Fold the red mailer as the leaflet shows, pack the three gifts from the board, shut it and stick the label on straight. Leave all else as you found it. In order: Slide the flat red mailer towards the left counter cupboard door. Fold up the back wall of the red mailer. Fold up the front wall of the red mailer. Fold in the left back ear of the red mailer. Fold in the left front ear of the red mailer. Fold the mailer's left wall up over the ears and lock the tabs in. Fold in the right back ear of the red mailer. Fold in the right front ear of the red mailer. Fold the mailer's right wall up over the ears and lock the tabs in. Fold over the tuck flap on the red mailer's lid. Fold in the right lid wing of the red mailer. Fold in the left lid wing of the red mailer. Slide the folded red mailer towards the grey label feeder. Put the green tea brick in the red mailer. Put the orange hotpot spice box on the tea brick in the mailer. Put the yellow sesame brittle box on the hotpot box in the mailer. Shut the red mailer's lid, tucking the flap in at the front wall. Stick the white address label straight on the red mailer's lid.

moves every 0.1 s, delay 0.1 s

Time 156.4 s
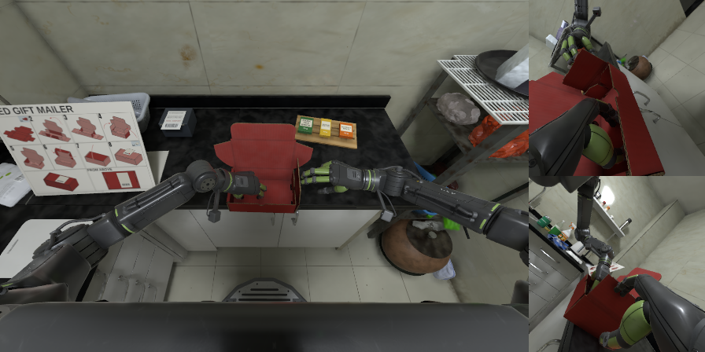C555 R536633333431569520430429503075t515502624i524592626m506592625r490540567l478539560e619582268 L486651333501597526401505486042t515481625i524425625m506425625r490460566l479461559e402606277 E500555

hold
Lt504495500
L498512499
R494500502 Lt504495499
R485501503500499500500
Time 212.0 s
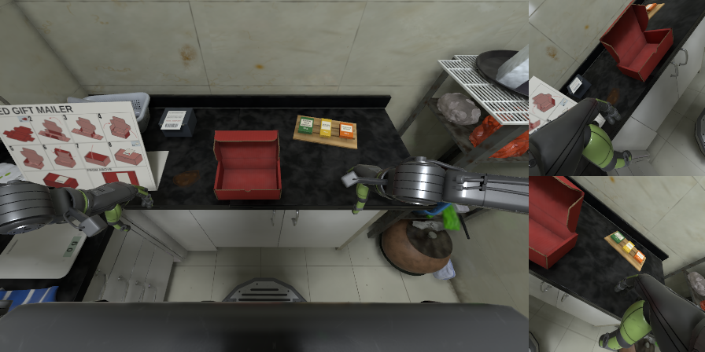C555 R561622319499600492508508599080t515499624i524594626m506594626r490540566l479539560e627551266 L416622302497600492466491406057t515489624i524417625m506417625r490460566l479461560e368526238 E500555

R501499500
R501499500500500500500
hold
R500499499
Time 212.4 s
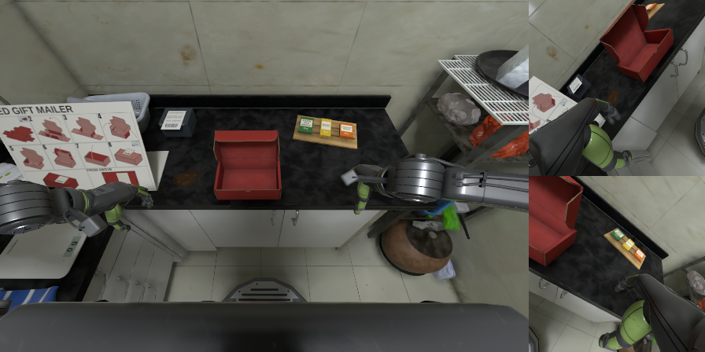C555 R561622319499600491508509599080t515499624i524594626m506594626r490540566l479539560e627551266 L416622302497600492466491406057t515489624i524417625m506417625r490460566l479461560e368526238 E500555

B500497506
B499490516
L501499499 B498483528
B498477539
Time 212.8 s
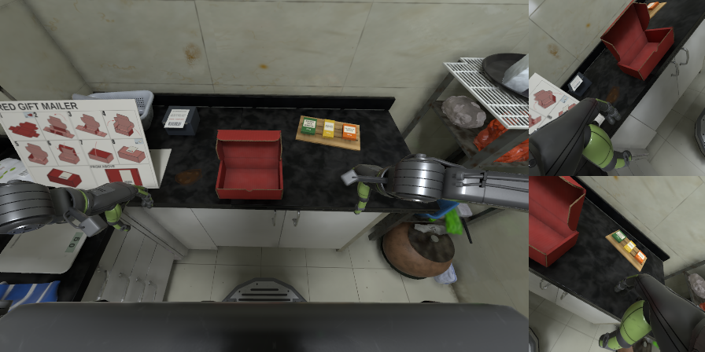C555 R562622319500600491508509599080t515499624i524594626m506594626r490540566l479539560e628551265 L417622302497600492466491406057t515489624i524417625m506417625r490460566l479461560e370526238 E500555

B498471549
B497465558
B497461565
B498458572
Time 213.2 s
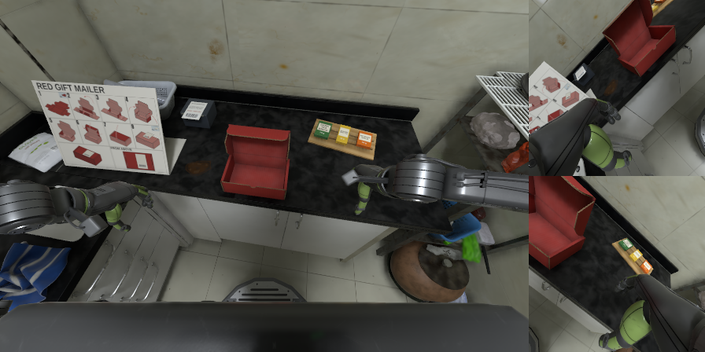C555 R562622319499600491509509599080t515499624i524594626m506594626r490540566l479539560e628551266 L416622302497600492466491406057t515489624i524417625m506417625r490460566l479461560e369526238 E500555

B498456575
B498454578
B498454578
B498454577
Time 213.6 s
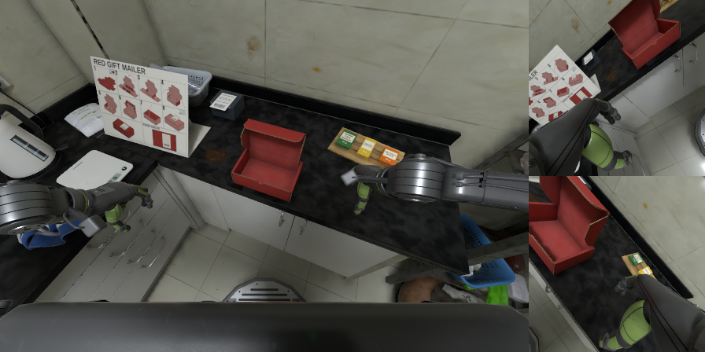C555 R561622319499600491508509599080t515499624i524594626m506594626r490540566l479539560e627551266 L416622302497600492466491406057t515489624i524417625m506417625r490460566l479461560e368526239 E500555

B497456574
B497459569
B498463563
B498468555
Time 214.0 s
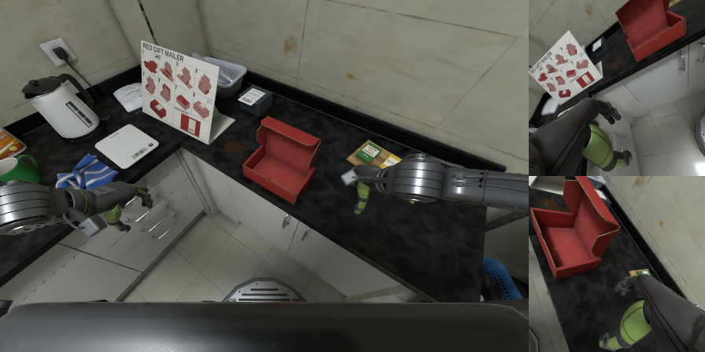C555 R561622319499600491508509599080t515499624i524594626m506594626r490540566l479539560e626551267 L416622302497600492466491406057t515489624i524417625m506417625r490460566l479461560e367526239 E500555

B498473547
B498479536
B499486524
B499492513
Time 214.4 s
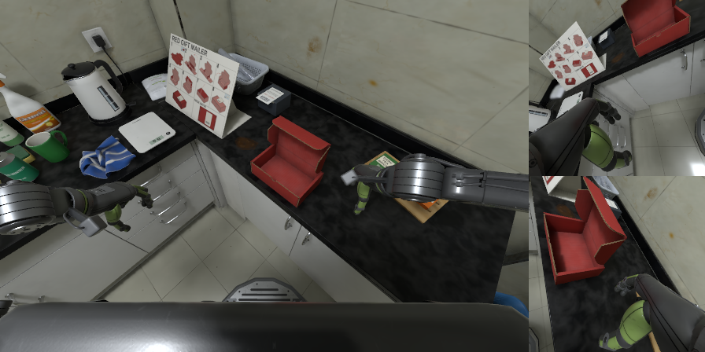C555 R561622319499600491508509599080t515499624i524594626m506594626r490540566l479539560e626551266 L416622302497600492466491406057t515489624i524417625m506417625r490460566l479461560e367526238 E500555

hold
hold
hold
hold
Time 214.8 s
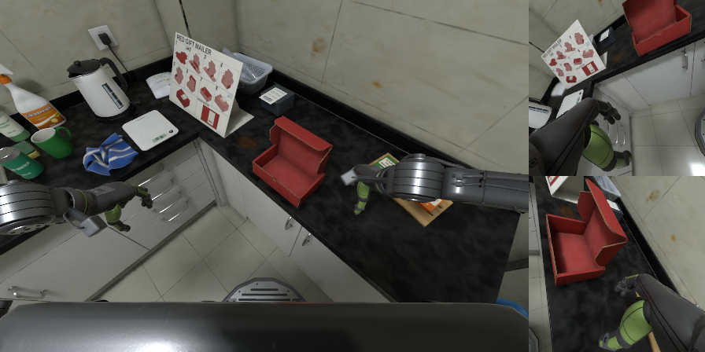C555 R561622319499600491508509599080t515499624i524594626m506594626r490540566l479539560e627551266 L416622302497600492466491406057t515489624i524417625m506417625r490460566l479461560e368526238 E500555

hold
hold
R518501513501494500500t500503500i500499500m500499500
R534503527502488501500t500508501i500497501m500496500r500500498l500500498
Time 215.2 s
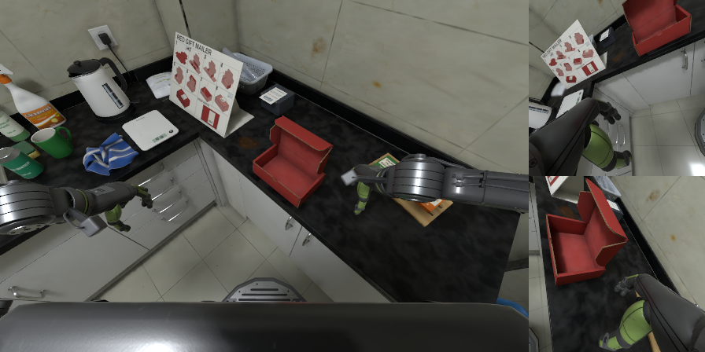C555 R564622321500600492505508600079t515500624i524594626m506594626r490540566l479539560e628551264 L416622302497600492466491406057t515489624i524417625m506417625r490460566l479461560e368526238 E500555

R542504532503486501500t500503500i500499500m500498500r500499500l500500499
R542505532503486501500t500498500m500501500r500500501l501500500
R542505532502486501500i500501499r500500501l500500501
R542504532502486501500l500500501
